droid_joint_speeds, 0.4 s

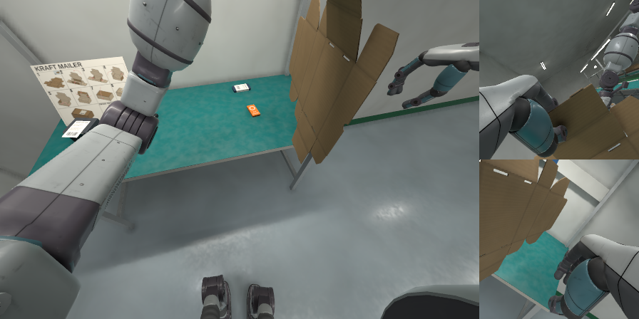R joints 25 128 -22 120 134 -13 -18, 599 -473 1170, 16 5 -99, 94 30 17, 33, tips 21 32 153, 30 84 155, 5 85 155. L joints 88 12 -34 98 93 -62 -19, 663 -189 1386, 4 -71 -71, -3 71 -71, 0, tips 25 -49 148, 35 -67 156, 6 -66 153. Torso joints 489. Base. Head 0 55. Camera 184 0 1443, 57 0 -82, 0 -100 0

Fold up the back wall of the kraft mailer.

[0.01, -0.01, 0.00, 0.00, 0.00, 0.00, 0.00, 0.73, 0.000, 0.000, 0.000, 0.000, 0.000, 0.000, 0.000, 0.000, 0.000, 0.00, 0.00, 0.00, 0.00, 0.00, 0.00, 0.00, 1.00, 0.000, 0.000, 0.000, 0.000, 0.000, 0.000, 0.000, 0.000, 0.000, 0.000, 0.086, 0.040, 0.447, 0.00, 0.00]
